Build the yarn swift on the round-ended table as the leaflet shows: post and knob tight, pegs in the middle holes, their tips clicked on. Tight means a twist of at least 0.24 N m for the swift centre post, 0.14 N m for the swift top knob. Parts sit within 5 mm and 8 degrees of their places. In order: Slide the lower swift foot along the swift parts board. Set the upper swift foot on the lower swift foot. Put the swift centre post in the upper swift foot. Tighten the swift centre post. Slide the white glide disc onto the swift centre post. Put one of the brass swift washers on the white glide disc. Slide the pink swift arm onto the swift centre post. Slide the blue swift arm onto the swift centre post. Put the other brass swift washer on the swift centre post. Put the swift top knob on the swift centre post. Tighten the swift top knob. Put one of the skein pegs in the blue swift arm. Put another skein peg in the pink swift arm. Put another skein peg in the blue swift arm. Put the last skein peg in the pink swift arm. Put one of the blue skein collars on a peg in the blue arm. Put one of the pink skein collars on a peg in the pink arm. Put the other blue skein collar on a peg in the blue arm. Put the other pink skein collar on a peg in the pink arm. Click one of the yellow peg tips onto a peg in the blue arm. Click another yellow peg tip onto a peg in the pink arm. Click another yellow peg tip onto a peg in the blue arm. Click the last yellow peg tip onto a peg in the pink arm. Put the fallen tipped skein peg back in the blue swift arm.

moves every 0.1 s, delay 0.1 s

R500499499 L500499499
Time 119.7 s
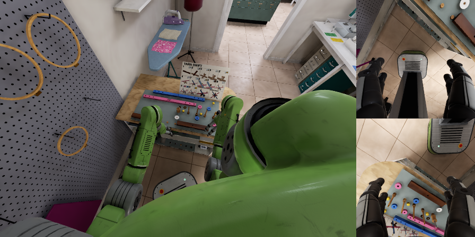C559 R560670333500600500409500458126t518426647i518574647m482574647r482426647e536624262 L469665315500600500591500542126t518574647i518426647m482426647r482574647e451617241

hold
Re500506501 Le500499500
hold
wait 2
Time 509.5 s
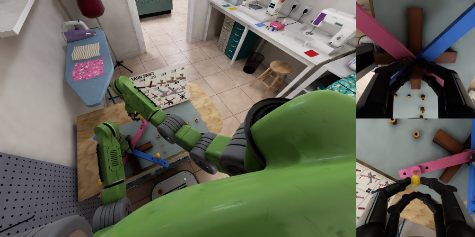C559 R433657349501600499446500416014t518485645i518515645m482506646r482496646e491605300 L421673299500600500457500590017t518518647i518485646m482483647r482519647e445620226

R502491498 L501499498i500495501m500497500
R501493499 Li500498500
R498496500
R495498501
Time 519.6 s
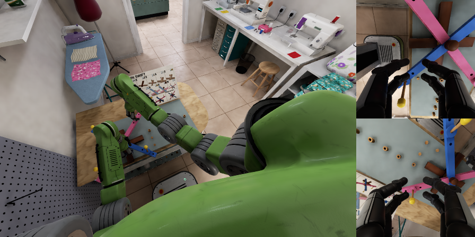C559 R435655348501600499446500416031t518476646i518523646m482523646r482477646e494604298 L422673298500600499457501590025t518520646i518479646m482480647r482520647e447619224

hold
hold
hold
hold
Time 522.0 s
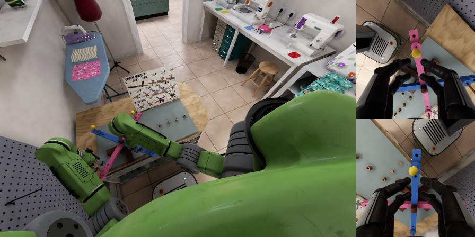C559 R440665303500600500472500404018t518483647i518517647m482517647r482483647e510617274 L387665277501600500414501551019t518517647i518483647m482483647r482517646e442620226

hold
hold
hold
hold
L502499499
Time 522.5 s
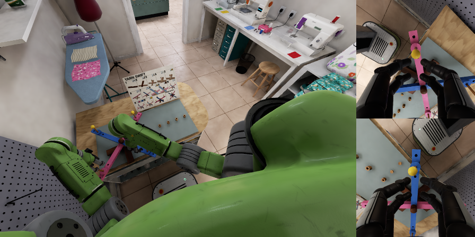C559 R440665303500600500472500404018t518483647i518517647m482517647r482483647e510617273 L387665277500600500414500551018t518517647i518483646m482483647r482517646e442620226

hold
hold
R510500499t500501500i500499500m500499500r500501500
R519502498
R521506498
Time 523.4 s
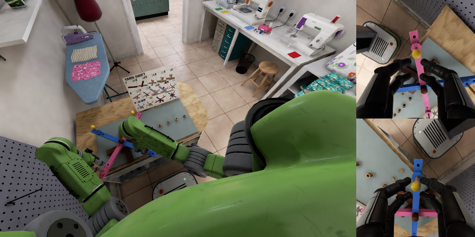C559 R448671302500600500472500404016t518484646i518516647m482516647r482484647e517621271 L387665277500600500414500552018t518517647i518483646m482483647r482517646e442620226

hold
R501499499
hold
hold
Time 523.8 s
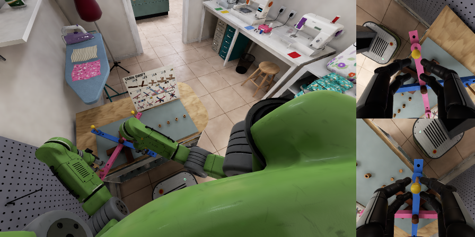C559 R448672302500600500472500404016t518484646i518516647m482516647r482484647e518621271 L387665277500600500414500552018t518517647i518483646m482483647r482517646e442620226

hold
Rt500505500i500495500m500494500r500505500e497508502
R500500500e498508501 Le500499500
Rt500505500i500495500m500494500r500506500
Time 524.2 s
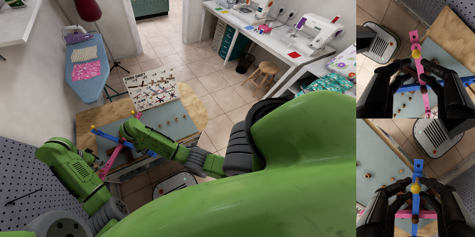C559 R448672302500600500472500404009t518488647i518513647m482512647r482487647e517622271 L387665277500600500414500552018t518517647i518483646m482483647r482517646e442620226

Rt500505500i500495500m500494500r500506500
R501499500t500505500i500495500m500494500r500506500
R502499501t500505500i500494500m500495500r500506500
R501499502t500501500i500498499m500497499r500503499
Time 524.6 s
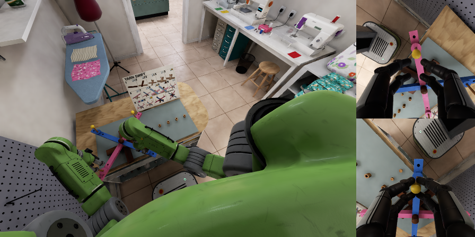C559 R448671303500600500472500404000t518493647i518508647m482507647r482493647e517622271 L387664277500600500414500552018t518517647i518483646m482483647r482517646e442619226

R501500503t500508496i500488494m500487494r500513494
R501500503t500517491i500476486m500474485r500525485
R501499503t500519490i500473484m500472483r500528483
R501499502t500511495i500483492m500482491r500518491
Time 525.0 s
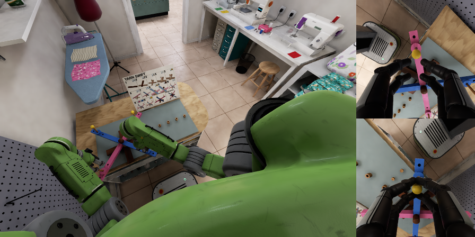C559 R448671304500600500472500404000t518496646i518506646m482505646r482495646e517622272 L387664277500600500414500552018t518517647i518483646m482483647r482517646e442619226

R501499502t500503499i500494498m500493497r500507497
Rt500501499i500497499m500496498r500504498
R501500501t500501499r500504498
R501500501m500496497
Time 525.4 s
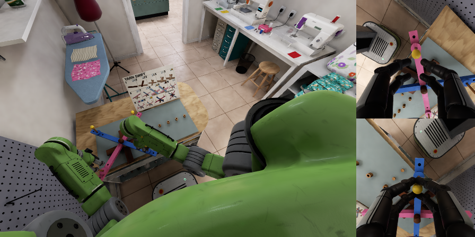C559 R448671305500600500472500404000t518494646i518507646m482506647r482494647e516622272 L387664277500600500414500552018t518517647i518483646m482483647r482517646e442619226

hold
R501499500r500504498
hold
hold
hold
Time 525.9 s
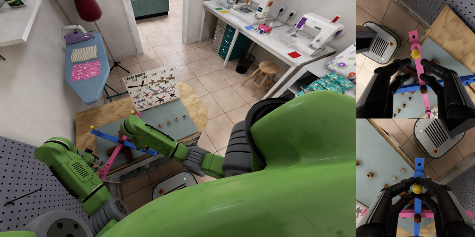C559 R448671305500600500472500404000t518494646i518506646m482506646r482494646e516622272 L387664277500600500414500552018t518517647i518483646m482483647r482517646e442619226

R501500500
R501500501
R502499502
R502499502m500496498r500503498
hold
R501500501
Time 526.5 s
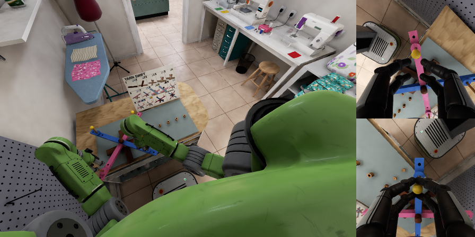C559 R448671306500600500472500404000t518494646i518506646m482506646r482493646e516622272 L387664277500600500414500552018t518517647i518483646m482483647r482517646e442619226

hold
hold
hold
R501499498 L495498512
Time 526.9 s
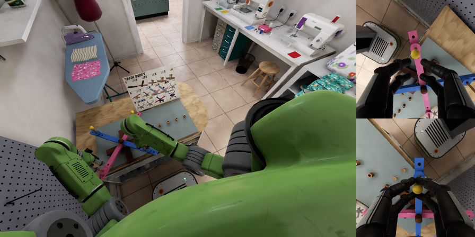C559 R448671306500600500472500404000t518494646i518506646m482506646r482493646e516622272 L387664277500600500414500552018t518517647i518483646m482483647r482517646e442619226

R501499497 L488497525
R500500496 L482496538501501500500
R499500495 L478496545501502500500
R499500494 L476496550501503501500
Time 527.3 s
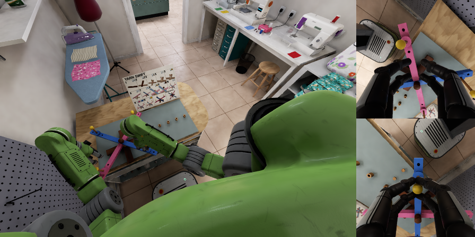C559 R448671305500600500472500404000t518494646i518506646m482506646r482493646e516622272 L380663291501600500415501553018t518517647i518483646m482483647r482517646e432618237

R499499494 L475497552501503501500
R500499495t500502499 L475498552501503501500
R500499496 L475499551501503501500
R500499496 L476500551502503501500
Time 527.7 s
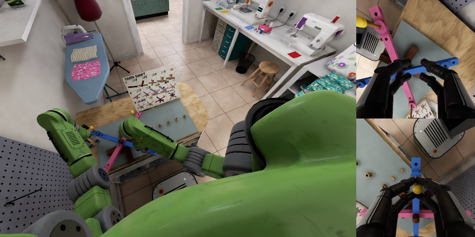C559 R447671303500600500472500404000t518493646i518506646m482506646r482493646e517622271 L369663313501600499417501556018t518517647i518483646m482483647r482517646e418612255

L476500551502503501500
R501497499 L477500548502503501500
R501495499 L479500543502503501500
R501493499 L485500532
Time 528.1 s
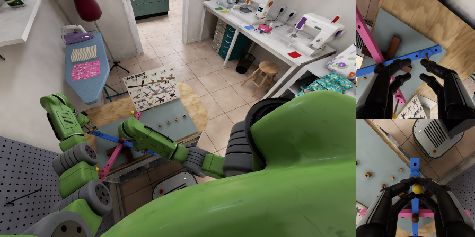C559 R447670302500600500472500404000t518493646i518506646m482506646r482493646e517622271 L359664332501600499420501560018t518517647i518483646m482483647r482517646e407601272

R501491499 L491499521502501501500
R502487499 L496499509
R502485499 L500499502
R502489499m500497499
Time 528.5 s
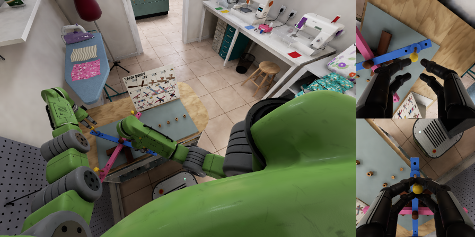C559 R447666302500600500472500404000t518493646i518506646m482506646r482493646e516620271 L356664338501600500421500561018t518517647i518483646m482483647r482517646e403596277

R501496500
R501500500
hold
hold
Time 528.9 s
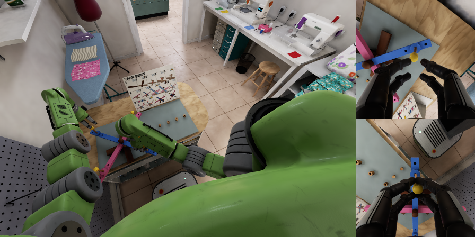C559 R447665302500600500472500404000t518493646i518506646m482506646r482493646e516620271 L356664338500600501421500561018t518517647i518483646m482483647r482517646e404596277

hold
R509498509t500500499i500499499m500499499r500501499 L499500492t500498499i500502499m500503499r500499500
R518497521t500489501i500510501m500510501r500489501 L496503487t500494498i500507498m500508497r500494498
R526495533500503500500t500479500i500523501m500524501r500476501 L496509487t500498500i500501500m500502500r500499500
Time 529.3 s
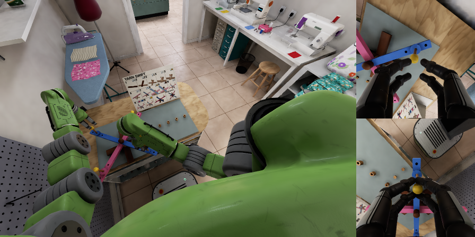C559 R450664306500600500472500404002t518490646i518508646m482508646r482491646e518619272 L355665336500600501421500561014t518515646i518486646m482486646r482516646e404598275

R531493540500508500500t500475500i500527501m500528501r500473501 L497513492t500501501i500498501m500498501r500500501
R534491544500513500500i500519500m500520500r500481500 L500514496i500497501
R535489545500516500500r500491500 L501511498
R535487545501518499500t500498500i500503499m500502499r500498500
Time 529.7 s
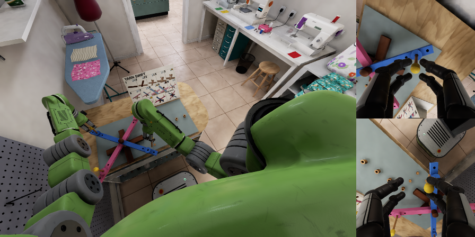C559 R463661324499600499457499410051t518466646i518533647m482534647r482466647e521618276 L354671334500600500421500561015t518516647i518484646m482484647r482516647e403600274

R534484544501518499500
R534482544501518499500t500501500m500499500
R533482544500518499500
R533482543500518499500i500499500r500501500
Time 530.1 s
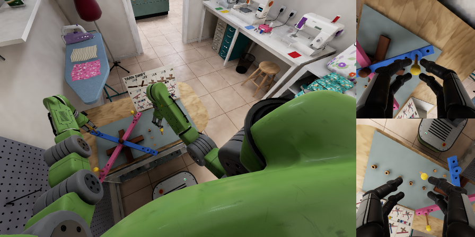C559 R477654343500600499435499424052t518466646i518534646m482534647r482466647e521613283 L354671334500600501421500561016t518516647i518484646m482484647r482516647e403600274

R533482543501518500500e501484526
R533483542501518500500m500499500e502482525
R530484538501516500500e502483525 Le499495502
R525487530501513499500
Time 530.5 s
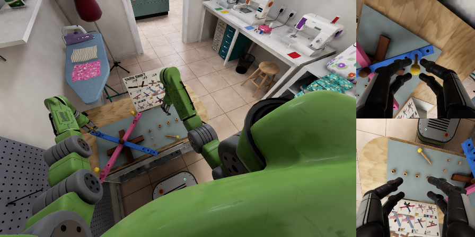C559 R490649360499600499418499443051t518466646i518533646m482534647r482466647e522608293 L354673334500600501421500561016t518516647i518484646m482484647r482516647e403600274

R518491521501509499500
R510495511501505500500 L501499499
R503498503
hold
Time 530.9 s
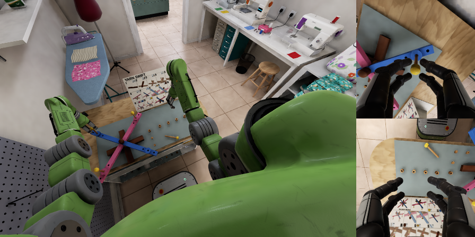C559 R495647366500600499413499450051t518466646i518533646m482533647r482466647e523606297 L354673334500600501421500561016t518516647i518484646m482484647r482516647e403601273

hold
hold
R501499499
Lt500494500i500504500m500505500r500495500
L501499498
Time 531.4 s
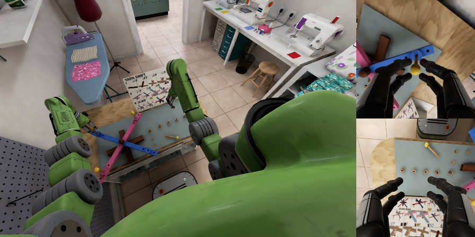C559 R495647366500600500413500450051t518466646i518533646m482533647r482466647e523606298 L354673334500600501421500561014t518515647i518485646m482485647r482515647e403601274

Lt500494500i500504500m500505500r500494500
Lt500494500i500505500m500505500r500494500
L501499498t500494500m500505500r500494500
L500499498i500505500m500505500r500494500
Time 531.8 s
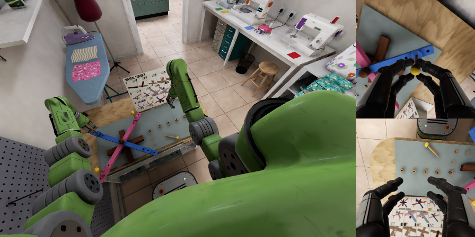C559 R495647366500600500413500450051t518466646i518533646m482533647r482466647e523606298 L354673333500600501421500561000t518506647i518491647m482491647r482508647e403601273

L499499497i500505500m500505500
L498499497t500498499i500502499m500503499r500497499
L497499497t500496498i500505498m500506497r500494497
L497498497i500504498
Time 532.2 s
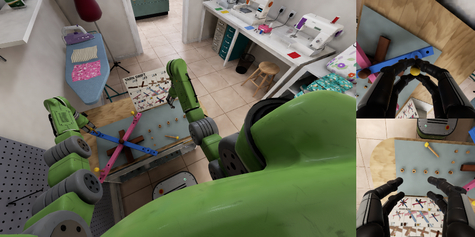C559 R495647366500600500413500450051t518466646i518533646m482533647r482466647e523606298 L353673333500600501421500561000t518505647i518492647m482493647r482506647e402600273

Lt500496498i500506498m500506497r500493497
L500499498
L501498498
L501496498
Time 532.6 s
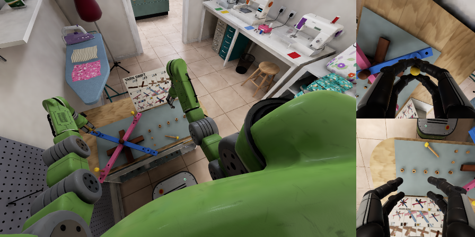C559 R495647366500600500413500450051t518466646i518533646m482533647r482466647e523606298 L352673332500600501421500561000t518505647i518492647m482493647r482506647e402600273

L501492499r500494497
L501488499
L501485499
L501483499i500505497
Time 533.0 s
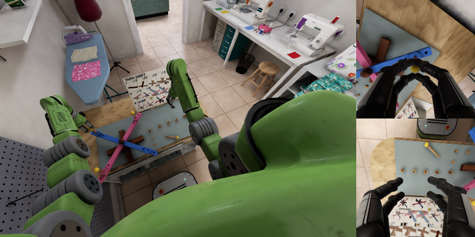C559 R495647366500600500413500450051t518466646i518533646m482533647r482466647e523606298 L352669332500600501421500561000t518505647i518492647m482493647r482505647e402600273

L502486499
Lt500497498i500504498m500505498r500495498
hold
hold
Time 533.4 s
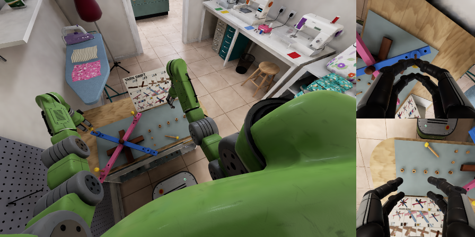C559 R495647366500600500413500450051t518466646i518533646m482533647r482466647e523606298 L352666332500600501421500561000t518505646i518492646m482493647r482506647e402599273

L504496487t500500499i500502499m500502498r500498498
L507493474t500512501i500490501m500490500r500511500
L510488461500498500500t500522501i500478501m500477501r500524501
L512483455499495500500t500526500i500475500m500474500r500527500
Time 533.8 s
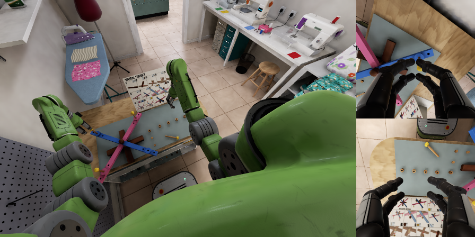C559 R495647366500600500413500450051t518466646i518533646m482533647r482466647e523606297 L355663323500600501420499560017t518516647i518483647m482484647r482515647e407605265

L513478452499494500500m500481500
L513474453499494499500m500491499r500509499
L512473456498494499500i500497500m500497500
L511474461498494499500
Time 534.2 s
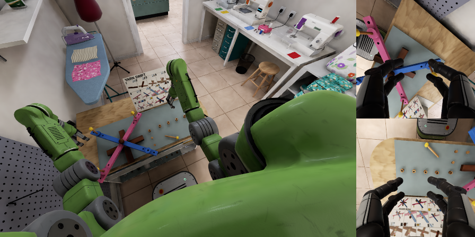C559 R495647367500600500413500450051t518466646i518533646m482533647r482466647e522606298 L359653305499600501415499553052t518534646i518466646m482466647r482534646e414609252

L508479468498495499500
L506485476499497499500t500499500i500501500m500501500r500499500
L503492487
L502496495
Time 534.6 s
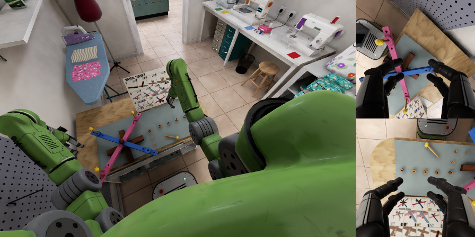C559 R494647367500600500413500450051t518466646i518533646m482533647r482466647e522606298 L362646295499600501413499549051t518533646i518466647m482466647r482533646e418607246

hold
hold
hold
Rt500495502i500506502m500506502r500495502
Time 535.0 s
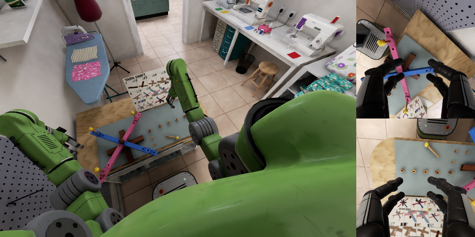C559 R495647367500600500413500450051t518466646i518533646m482533647r482466647e522606298 L362646295500600500413500549050t518533646i518467647m482467647r482533646e418606246

Rt500481504i500519503m500519503r500481503
Rt500468502i500529502m500530502r500469501
Rt500468498i500531498m500532498r500468498
Ri500523497m500523497r500478497
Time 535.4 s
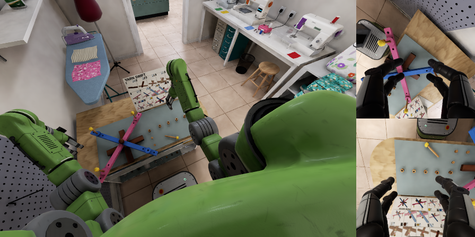C559 R495647367500600500413500450110t518435649i518561649m482562650r482437649e522606298 L362646295500600500413500549050t518533646i518467647m482467647r482533646e418606246

Rt500490497m500512497
Rr500496499
hold
hold
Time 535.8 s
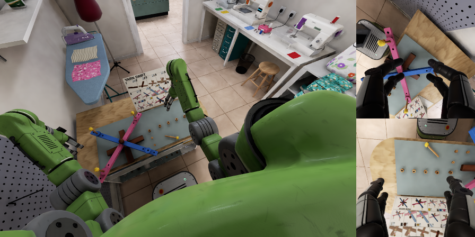C559 R495647367500600500413500450126t518425646i518574647m482574647r482427647e522606298 L362646295500600500413500549050t518533646i518467647m482467647r482533646e418606246

R499504494500498500500t500506501i500497500m500497500r500502500
R498508490500496500500t500512501i500492500m500492500r500508500
R498509488500495500500t500512500i500489500m500488500r500511500
R498509488500495500500t500509499i500489499m500489499r500510499
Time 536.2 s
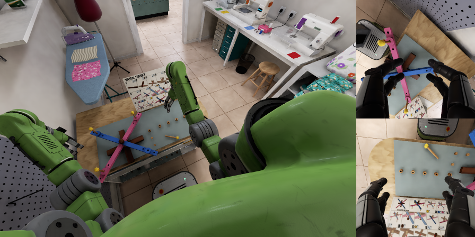C559 R494649364500600500416500446113t518436647i518566647m482565647r482435647e523608295 L362646295500600500413500549050t518533646i518467647m482467647r482533646e418606246

R497511486500493500500t500506499i500490499m500489499r500510499
R496514483500492500500t500505500i500489500m500489500r500510500
R496516481500491500500t500505500i500488500m500487500r500511500
R495517479500491500500t500506500i500488499m500487498r500512500
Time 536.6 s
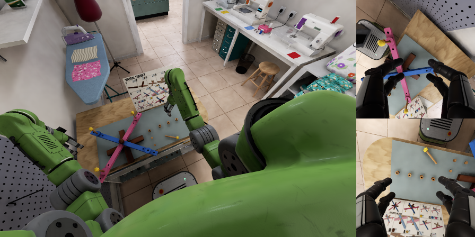C559 R492655357500600500422500437092t518444647i518552647m482551647r482447647e524612290 L362646295500600500413500549050t518533646i518467647m482467647r482533646e418606246

R496518479500491500500t500507500i500488494m500488493r500511496
R496519480500490500500t500508500i500487489m500487487r500512491
R496517482500491500500t500508499i500487486m500488487r500513485
R496516483500492500500t500509495i500489490m500489491r500511488
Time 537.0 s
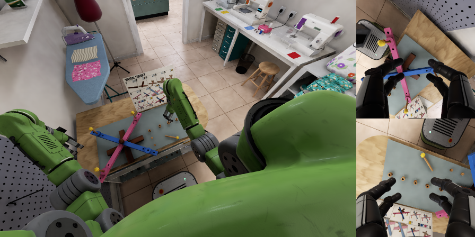C559 R490663349500600500432500427064t518454646i518534636m482533634r482464638e526617283 L362646295500600500413500549050t518533646i518467647m482467647r482533646e418606246

R496517483500492500500t500509491i500490495m500490496r500510493
R497520483499491500500t500510488i500491498m500490499r500510498
R497522484500490500500t500511489i500489499m500489500r500511499
R497523484500490500500t500510493i500495500m500495500
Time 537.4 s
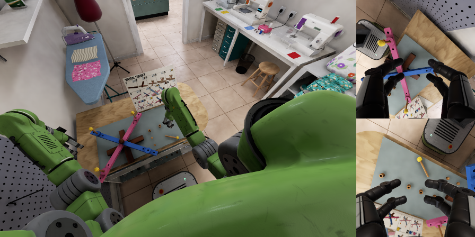C559 R488671343501600500442500419038t518468634i518522631m482521631r482477631e527621278 L362646295500600500413500549050t518533646i518467647m482467647r482533646e418606246

R497524486500490501500t500508497i500495500m500495500r500505500
R497524487500490501500t500507499i500496500r500504500
R498523490500491500500t500506500
R499521492500492500500t500505500
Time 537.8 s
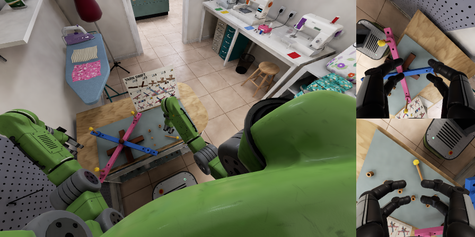C559 R486681337501600500454500411023t518477631i518517631m482516631r482483631e529625274 L362646295500600500413500549050t518533646i518467647m482467647r482533646e418606246

R499522493500492501500t500505500
R499524493500491501500t500505500
R500525495501491500500t500502499i500496499m500496499r500504499
R501525496501491500500t500502500i500500501m500500499r500501500
